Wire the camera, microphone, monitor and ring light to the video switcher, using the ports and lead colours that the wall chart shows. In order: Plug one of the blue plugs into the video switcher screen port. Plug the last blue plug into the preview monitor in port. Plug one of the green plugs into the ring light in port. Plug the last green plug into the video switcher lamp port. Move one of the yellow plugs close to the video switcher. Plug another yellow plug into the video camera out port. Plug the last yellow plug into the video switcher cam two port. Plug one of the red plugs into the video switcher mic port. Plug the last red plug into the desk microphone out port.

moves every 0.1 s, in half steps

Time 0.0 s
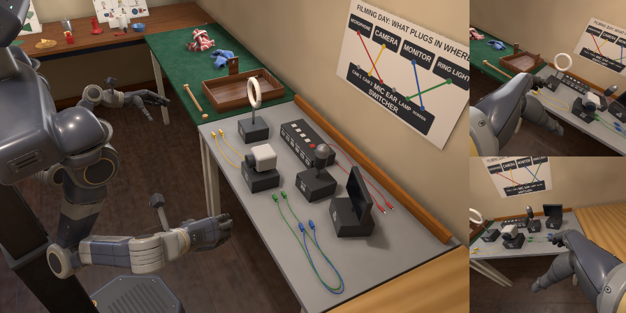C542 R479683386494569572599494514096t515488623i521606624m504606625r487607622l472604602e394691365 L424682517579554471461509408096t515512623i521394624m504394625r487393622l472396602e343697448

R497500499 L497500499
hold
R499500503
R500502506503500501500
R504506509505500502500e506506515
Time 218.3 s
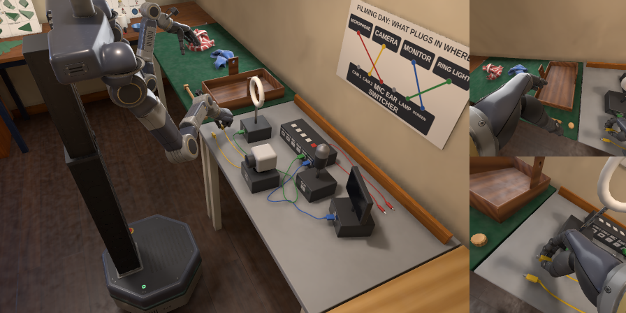C542 R481740570488597521587501548005t515536624i525555625m508556625r490541557l479540552e451690468 L446665620537591479450500414096t515512623i521394624m504394625r487393622l472396602e394689583

R534468460499520503500t507538479i494482491m497479487r500501499l500501499
R544460450499524503500
R552454442497528503500
R557454438497530503500i491484492r500502499l500501499
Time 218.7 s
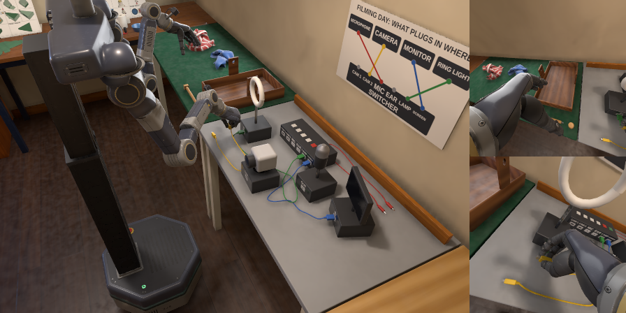C542 R492731559490597522595503530004t514536624i529553624m506556625r490542556l478541551e450691464 L446665620537591479450500414096t515512623i521394624m504394625r487393622l472396602e394689583

R559460439497532503500
R564470444499532503500
R569478448499530503500e519492492
R574486448501530502500t509539478i493482491e524490495
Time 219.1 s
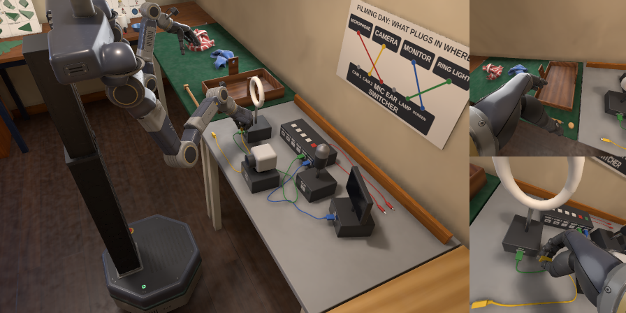C542 R506725547493597524600505507004t514536624i526555625m506556625r490543555l478542551e451691462 L446665620537591479450500414096t515512623i521394624m504394625r487393622l472396602e394689583

R579494450500530500500
R580500452500532500500
R582498452502532499500t507538479m499481489
R579498450502530499500t503537479i501478490m500485491
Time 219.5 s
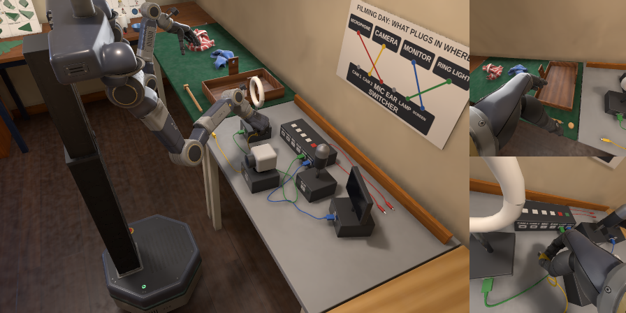C542 R525725537499597526598506483003t521537624i518558625m506551623r490543555l478542551e456688462 L446665620537591479450500414096t515512623i521394624m504394625r487393622l472396602e394689583

R580498452502530499500
R578500453502532499500t498537480i500476489m499487492
R575502456502532499500
R564512467499530498500
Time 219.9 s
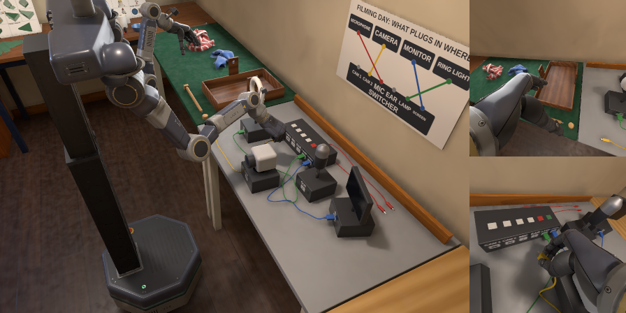C542 R542726527505596526592506460003t522537624i522558626m506552623r490543555l478542551e462684464 L446665620537591479450500414096t515512623i521394624m504394625r487393622l472396602e394689583

R550524480498530496500t496537480e531476522
R527544498498532496500e524476533
R510560513496530495500
R495568524494526496500t495537480
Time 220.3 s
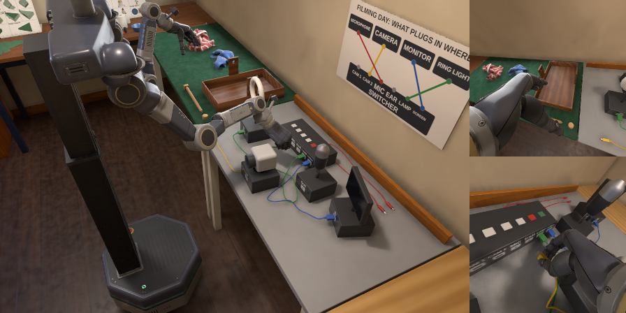C542 R548737527513597522580503441003t522537624i521558626m506552623r490543555l478542551e467680471 L446665620537591479450500414096t515512623i521394624m504394625r487393622l472396602e394689583

R489568526494522496500
R490558519495514498500t494537480m498487493
R493544509497508499500
R496528502t492537479
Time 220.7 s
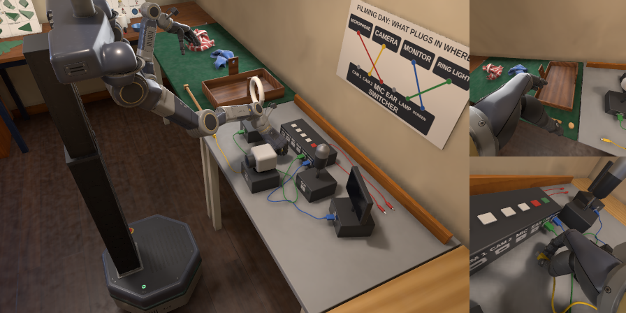C542 R547749531516597518574500433003t522536624i522557625m509552624r490543555l478542551e468674484 L446665620537591479450500414096t515512623i521394624m504394625r487393622l472396602e394689583

R497516497i498478490m496487492
hold
hold
Rt493537480i499477489
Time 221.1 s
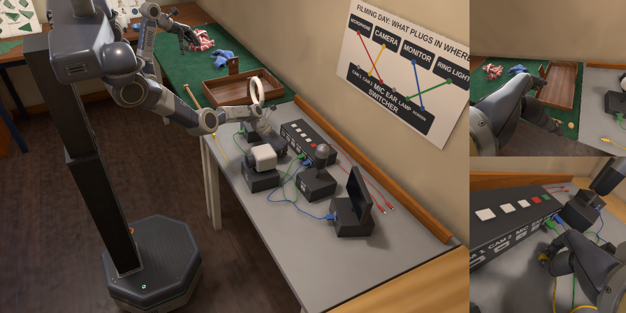C542 R547750531516597518574500433003t519537624i519558626m506553624r490543555l478542551e468674485 L446665620537591479450500414096t515512623i521394624m504394625r487393622l472396602e394689583

hold
Rt493537479m499485491
Ri495484493m498480489
Rt502537480i495490495m498477487
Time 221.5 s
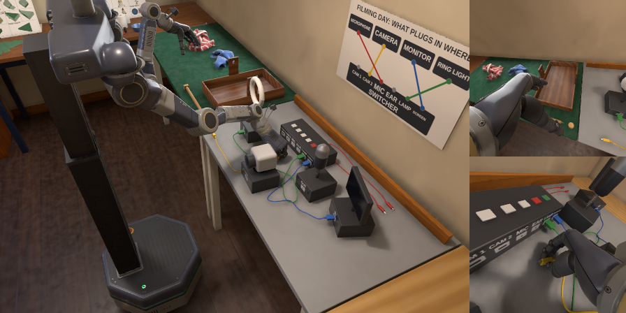C542 R547750531516597518574500433000t501540621i523548623m507559627r490543555l478542551e468674485 L446665620537591479450500414096t515512623i521394624m504394625r487393622l472396602e394689583

Rt512533483i497494497m498474485
Rt518528487i499493497m496473483
Rt522529486i498489495m496474486
hold
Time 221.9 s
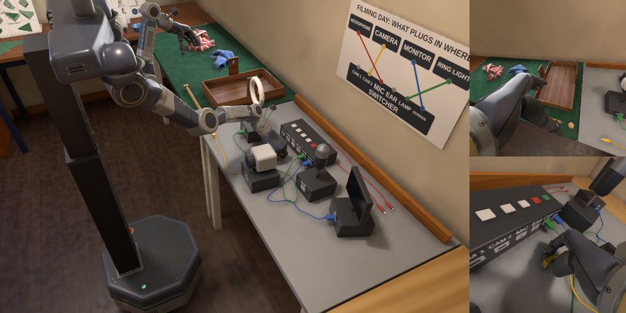C542 R547750531516597518574500433000t497546618i522545622m509560628r490543555l478542551e468674485 L446665620537591479450500414096t515512623i521394624m504394625r487393622l472396602e394689583

Rt520528487i498491495m496476487r500500501l500500501
Rt515514496i500499499m497483491r500498504l501499503
Rt514497503i502511502m498495495r500496505l501497504
Rt516486506i504516503m497502497r500498508l501498507
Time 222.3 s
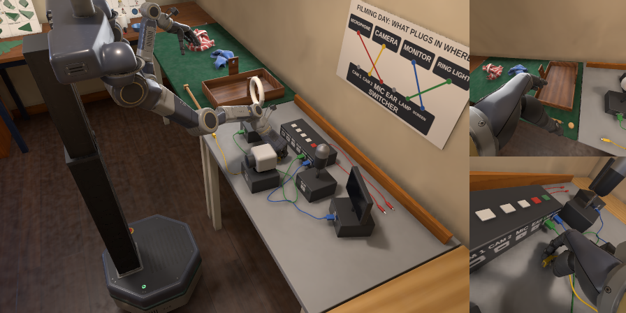C542 R547750531516597518574500433000t500542620i522553623m509561627r490540560l479540554e468674485 L446665620537591479450500414096t515512623i521394624m504394625r487393622l472396602e394689583

Rt517485506i503516503r500499506l500499503
Rt514489503i502509502m498502499r500500504l500500502
Rt507495501i501503501r500500502l500500502
Rt501500500i500499500
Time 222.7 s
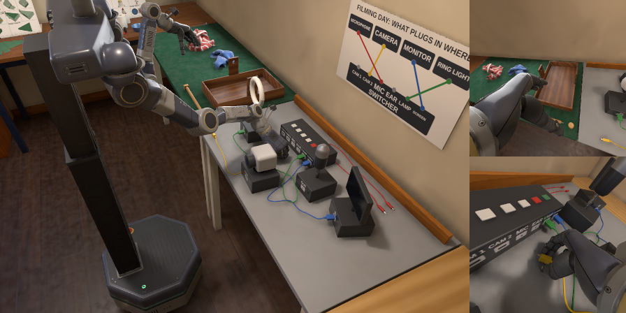C542 R547750531516597518574500433019t517529624i524564626m506563625r490540565l478539558e468674485 L446665620537591479450500414096t515512623i521394624m504394625r487393622l472396602e394689583

Rt498495500i499505500m500507501r500500501
hold
hold
hold
hold
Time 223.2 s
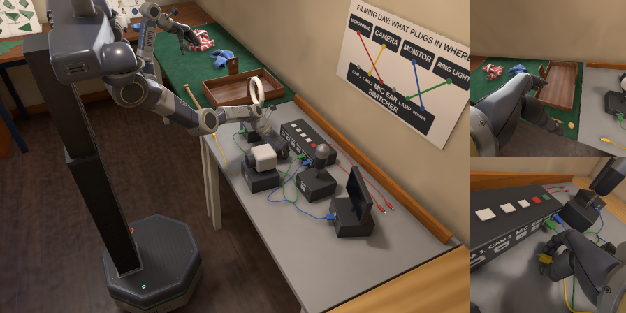C542 R547750531516597518574500433030t515524624i523570626m506570626r490540566l478540559e468674485 L446665620537591479450500414096t515512623i521394624m504394625r487393622l472396602e394689583

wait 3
R499496498
R499486498
R497476499
R497470497
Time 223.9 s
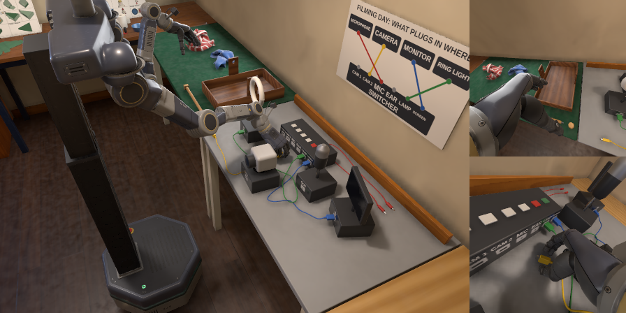C542 R547747532516597518574500433030t515524624i523570626m506570626r490540566l478540559e468674484 L446665620537591479450500414096t515512623i521394624m504394625r487393622l472396602e394689583

R498474496
R498486496
hold
hold
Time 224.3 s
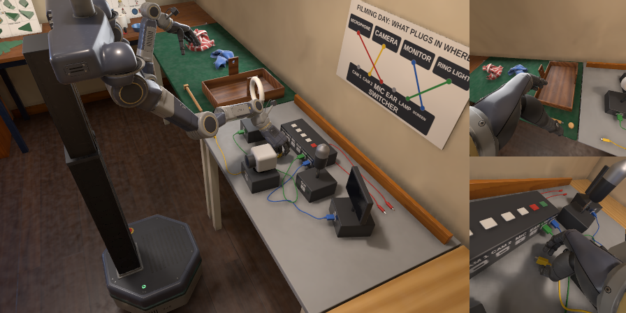C542 R547744531516597518574500433030t515524624i523570626m506570626r490540566l478540559e468675482 L446665620537591479450500414096t515512623i521394624m504394625r487393622l472396602e394689583

R500488494500498500500i500499500m500499500
R501474487501494502500t500501500i500498500
R502458478500488506500t500506499i500496499m500497499r500500499
R503442471501484508500t500504500m500496500r499500500
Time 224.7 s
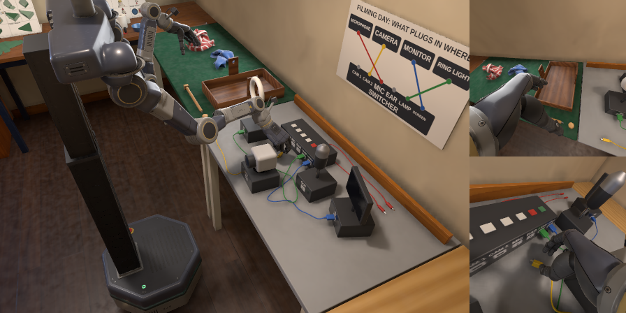C542 R547737528512598519578503438025t515527624i523567625m506567625r490540566l478540559e468677477 L446665620537591479450500414096t515512623i521394624m504394625r487393622l472396602e394689583

R503426464500480511500t500506499i500496499m500496499
R498422464500476511500t501513496i499492498m500493497r500501498l501500498e508506451
R484432481499472509500t500502499i500499500m500498499r501500500l501500500
R464448497497470510500t501509498i500497499m500495499r500500499l501500499
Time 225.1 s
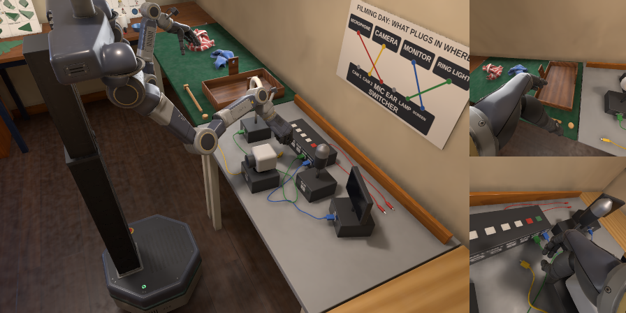C542 R545722523501598520588508454012t516535622i523562624m506562624r490540565l479540558e468680467 L446665620537591479450500414096t515512623i521394624m504394625r487393622l472396602e394689583

R445466518499468507500t499496502i500502501m500502501r500500501l500499501
R430480535498466505500t500506498i500497499m500497499r500500499l500500499
R419490546497466503500t499492502i500502501m500503501r500500501l500500501
R415494550499466503500l500500501
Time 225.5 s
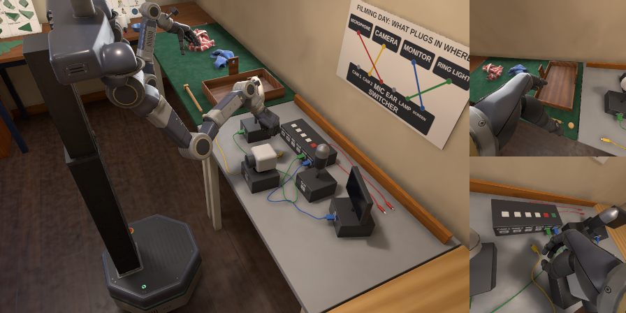C542 R529718531493598517597511478012t515535623i523562624m506562624r490540565l479539559e464683464 L446665620537591479450500414096t515512623i521394624m504394625r487393622l472396602e394689583

R413498551499466503500
R413502553497464503500m500501501e486508503
R418508553497466503500e491504506
R422516553497468503500e492504512
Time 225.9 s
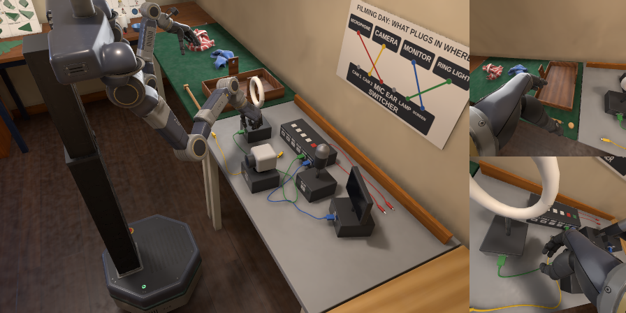C542 R510719543487598512599513504019t515530624i523563625m506564625r490540566l479539559e460686465 L446665620537591479450500414096t515512623i521394624m504394625r487393622l472396602e394689583

R426528556497468503500e493502516
R428540557497468503500
R433546558498468505500
R435548559496470506500
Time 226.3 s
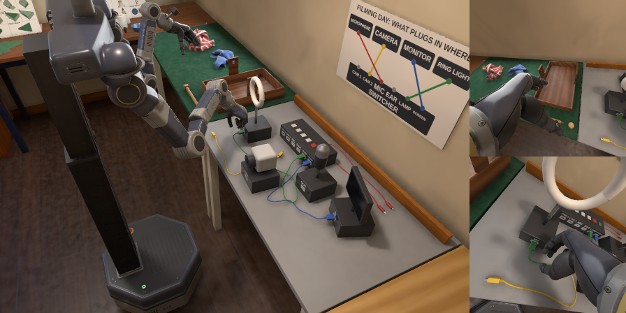C542 R495729556481598505595516527019t515529624i523563625m506564625r490540566l479539559e458686469 L446665620537591479450500414096t515512623i521394624m504394625r487393622l472396602e394689583

R435546559497470503500
R435546557496470502500
R442542549496474502500
R454534540498478501500
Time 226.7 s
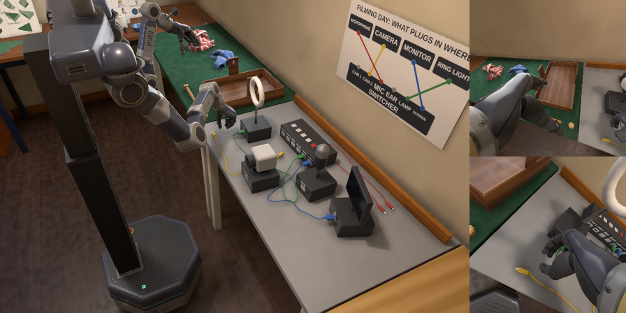C542 R482739568479598498587519546019t515529624i523563625m506564625r490540566l479539559e458685478 L446665620537591479450500414096t515512623i521394624m504394625r487393622l472396602e394689583

R466522527499484503500
R478512515501492502500
R491506506500496500500
hold
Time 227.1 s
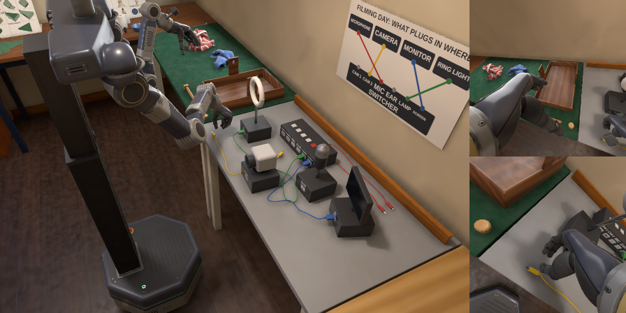C542 R478742572479598495583520551019t515529624i523563625m506564625r490540566l479539559e458684481 L446665620537591479450500414096t515512623i521394624m504394625r487393622l472396602e394689583

R499498498
hold
R499500498
R499506498
R498514496
R498518496
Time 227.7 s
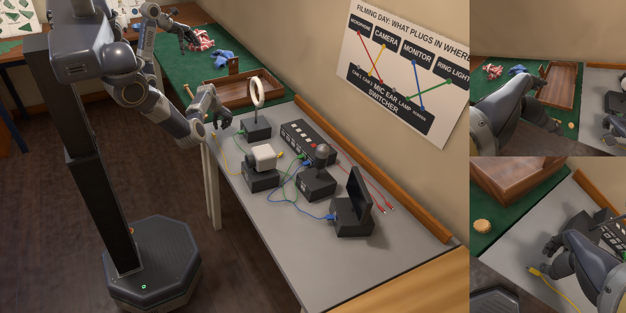C542 R478743572479598495583520551019t515529624i523563625m506564625r490540566l479539559e457684481 L446665620537591479450500414096t515512623i521394624m504394625r487393622l472396602e394689583

R499518498
R499512498
R498508496502500499500
R498510496e503500497
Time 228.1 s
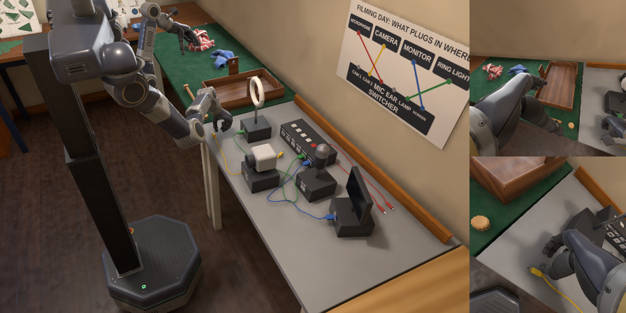C542 R478747572479598496583520551019t515529624i523563625m506564625r490540566l479539559e457684482 L446665620537591479450500414096t515512623i521394624m504394625r487393622l472396602e394689583

R497512497502500499500e504498498
R496508495
R496502495
R494498496499498503500
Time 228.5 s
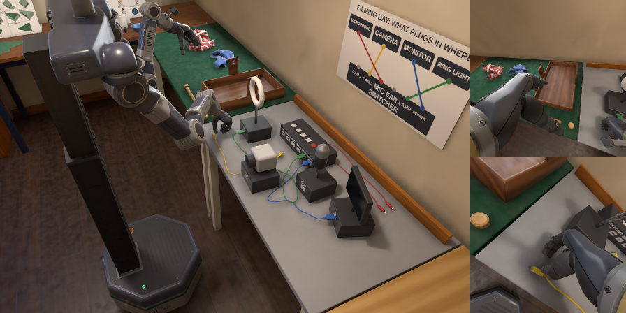C542 R477749571479598496584520551019t515529624i523563625m506564625r490540566l479539559e457684481 L446665620537591479450500414096t515512623i521394624m504394625r487393622l472396602e394689583

R493498494
R496498495498500501500
R496500495
R496500495
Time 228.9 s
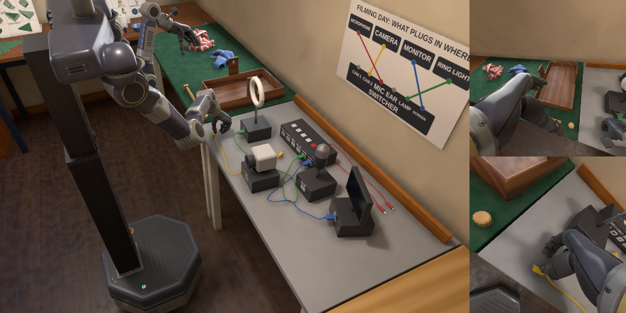C542 R476749571478597495583521552019t515529624i523563625m506564625r490540566l479539559e457684481 L446665620537591479450500414096t515512623i521394624m504394625r487393622l472396602e394689583

R495498493501500502500
R495498493499500503500
R496500495
R494498496
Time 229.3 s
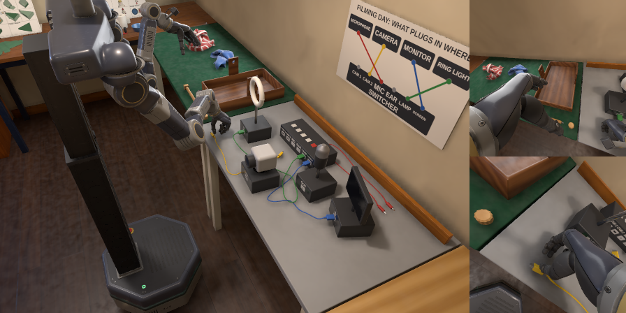C542 R476749570477597494583523551019t515529624i523563625m506564625r490540566l479539559e457684481 L446665620537591479450500414096t515512623i521394624m504394625r487393622l472396602e394689583

R493498494
R493500494499500503500
R493500494
R493500494
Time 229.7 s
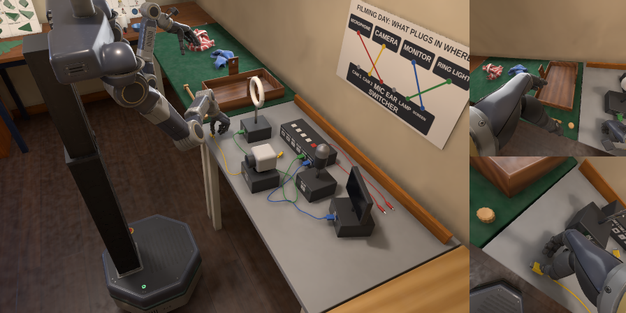C542 R474749570476597494582524551019t515529624i523563625m506564625r490540566l479539559e456685480 L446665620537591479450500414096t515512623i521394624m504394625r487393622l472396602e394689583

R493500492
R493500492
R491502493501500497500
R488502492
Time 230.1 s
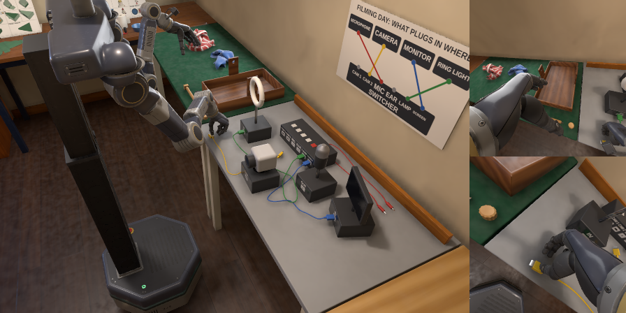C542 R473749569477597494583523551019t515529624i523563625m506564625r490540566l479539559e455686479 L446665620537591479450500414096t515512623i521394624m504394625r487393622l472396602e394689583

R488502492502500499500
hold
R498500496
hold
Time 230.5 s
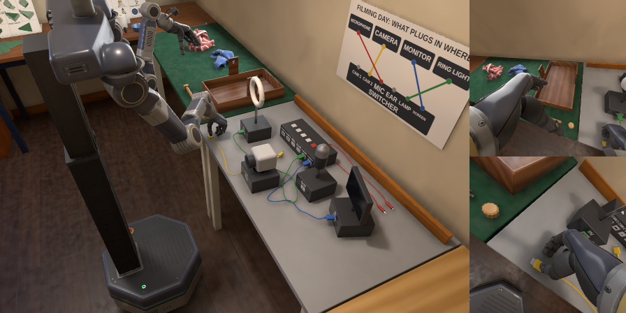C542 R471750568477597495583522552019t515529624i523563625m506564625r490540566l479539559e454687478 L446665620537591479450500414096t515512623i521394624m504394625r487393622l472396602e394689583

hold
hold
hold
R489498494504508494500t500499500i500502500m500502500
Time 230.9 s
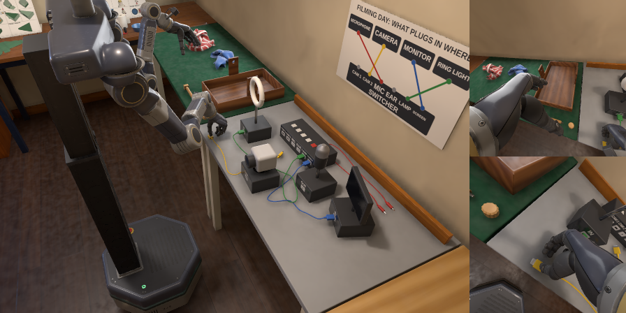C542 R471750568477597495583522551019t515529624i523563625m506564625r490540566l479539559e454687478 L446665620537591479450500414096t515512623i521394624m504394625r487393622l472396602e394689583

R480496489507514491500
R479498487507510491500
R485500489508504493500
R487504490510502487500
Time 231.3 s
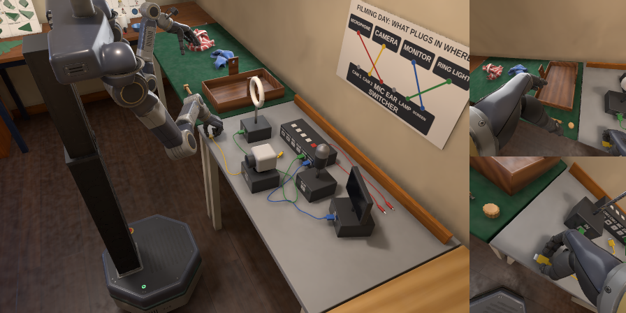C542 R468750566484599502588513546022t515529624i523565625m506566625r490540566l479539559e450690474 L445665620537591479450500414096t515512623i521394624m504394625r487393622l472396602e394689583

R490506491512502482500
R491508493510502483500
R494508496509502485500
R497510497
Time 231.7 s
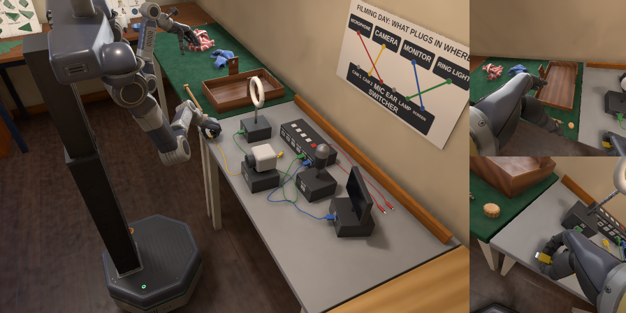C542 R467751565496599510589499546022t515529624i523565625m506565625r490540566l479539559e445693469 L446665620537591479450500414096t515512623i521394624m504394625r487393622l472396602e394689583

R499510498
R499508498498500501500
R498508496
hold
Rm501501501
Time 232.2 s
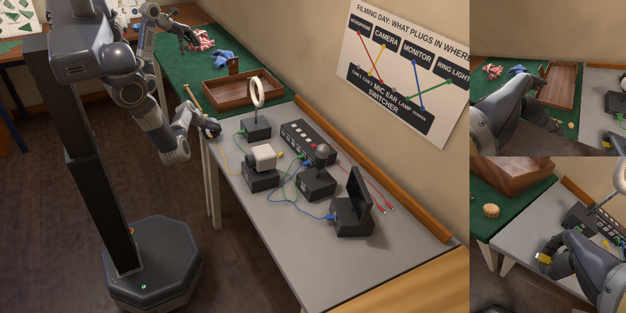C542 R467752566496599510589499546022t515528624i523565625m506564624r490540566l479539559e445693469 L446665620537591479450500414096t515512623i521394624m504394625r487393622l472396602e394689583

Rt500504500i500497500m501498501
Ri500496500m500497501
Rt500505500m500496501
Rt501500500i500496500m500499500
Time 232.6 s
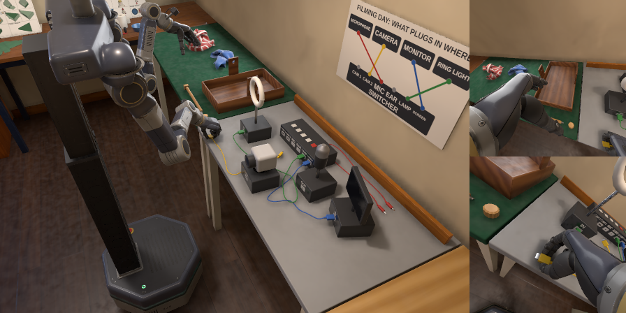C542 R467751566497599510589498546018t515529625i523562625m506562625r490540566l479539559e445693470 L446665620537591479450500414096t515512623i521394624m504394625r487393622l472396602e394689583

Rt501509498i500497499m500498499
R496510495499500503500t503524491i499490496m499491496r500500498l500500498
Rt505538482i497484493m499484492r500500497l501500497
Rt506539480i497482492m499482491
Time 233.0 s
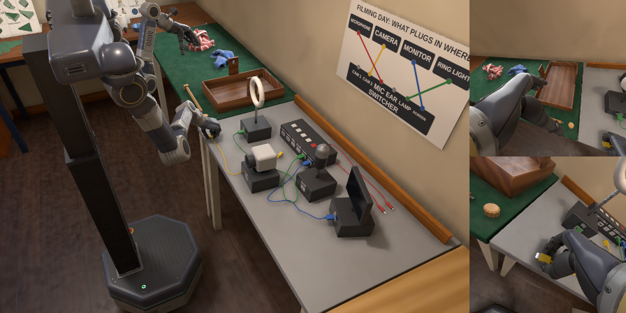C542 R467752566496599510589499546014t515533624i523561625m507562624r490540564l479539557e445693470 L445665620537591479450500414096t515512623i521394624m504394625r487393622l472396602e394689583

Rt505538481i497481492m499482492r500500497l501501497
R498506496r500500497
R498502496t505537481l500500498
R498498496r500500497l500500498
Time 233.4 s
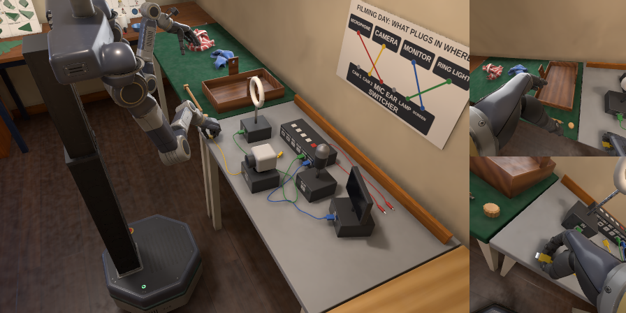C542 R467752566496599509589499546014t515533624i523561625m508562624r490540561l479540554e445693469 L446665620537591479450500414096t515512623i521394624m504394625r487393622l472396602e394689583

R498486496
R500472494500502500500r500501497l500501498
R500462489500508500500
R500460483499516503500e504500498
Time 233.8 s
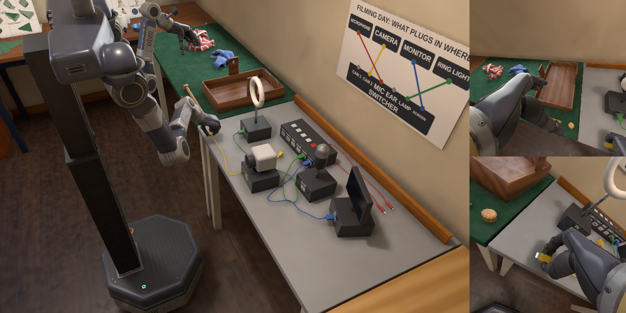C542 R467745564496599509591500542014t515533624i523561625m508562624r490541558l478541552e444693469 L446665620537591479450500414096t515512623i521394624m504394625r487393622l472396602e394689583

R498466475499524503500r500501499l500501499e501500497
R500472468501528502500
R500478463499532503500
R500480463499536503500m497482491r499501499
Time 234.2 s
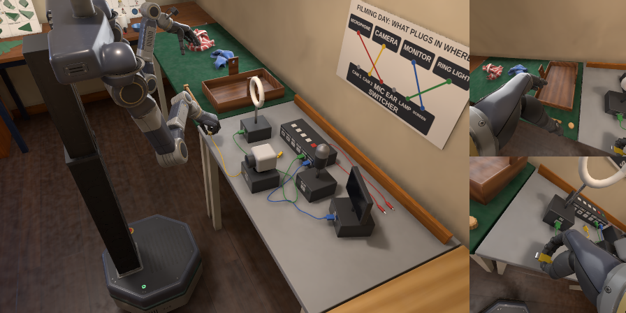C542 R467740557496599510598502520014t515533624i523561625m508562624r490542557l478542551e442694467 L446665620537591479450500414096t515512623i521394624m504394625r487393622l472396602e394689583

R499482461499536503500
R501484461499536503500
R507484458500536500500
R510486455499536498500
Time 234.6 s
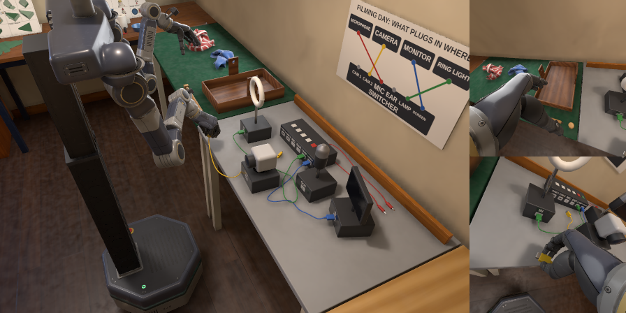C542 R468736549498599511600503492014t515533624i523562625m504561624r490542556l478542551e440694467 L446665620537591479450500414096t515512623i521394624m504394625r487393622l472396602e394689583

R511490452497536499500
R513492453497536497500
R515490453497536497500
R517490452497536497500
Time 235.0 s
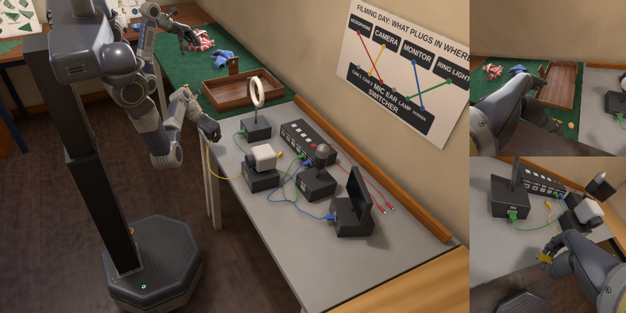C542 R471734539502600509594501465014t515533624i523562625m504561624r490542556l478542551e438695466 L446665620537591479450500414096t515512623i521394624m504394625r487393622l472396602e394689583

R517492452497536497500
R518494449497536497500
R520498444497536499500
R526502437497536499500
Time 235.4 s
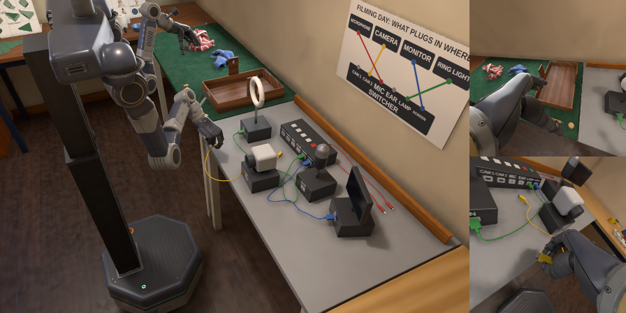C542 R476733527506600506580499440014t515533624i523562625m504561624r490542556l478542551e436695465 L446665620537591479450500414096t515512623i521394624m504394625r487393622l472396602e394689583

R536508429499536498500
R541514421501536497500t504537481r500501499
R545520415502534499500
R548524411502534499500
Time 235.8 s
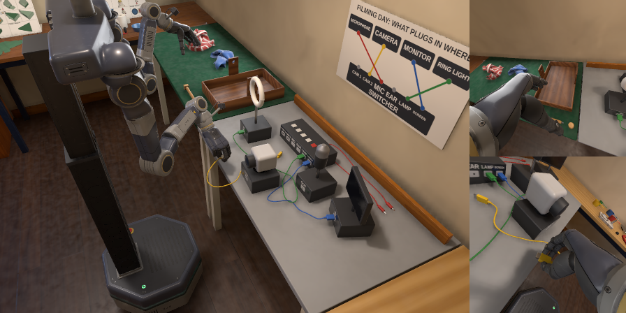C542 R486737509508600505561499421014t514533624i523561625m504561624r490543556l478542551e430697460 L446665620537591479450500414096t515512623i521394624m504394625r487393622l472396602e394689583

R550526411501534497500
R549524413501534497500
R544520422503532497500
R536518434501526497500
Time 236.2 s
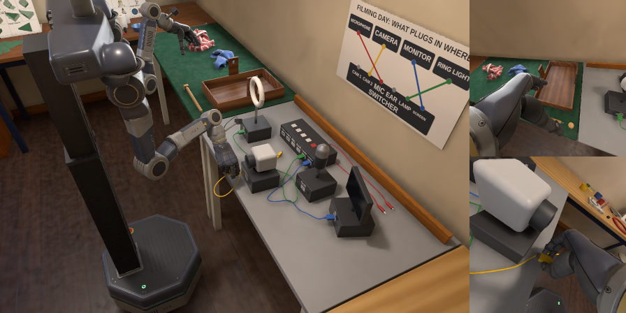C542 R496742492511599505540500408014t514533624i523561625m504561624r490543556l478542551e425697457 L446665620537591479450500414096t515512623i521394624m504394625r487393622l472396602e394689583

R525512451501518497500
R516506470501512497500
R507502484
Rt504537482
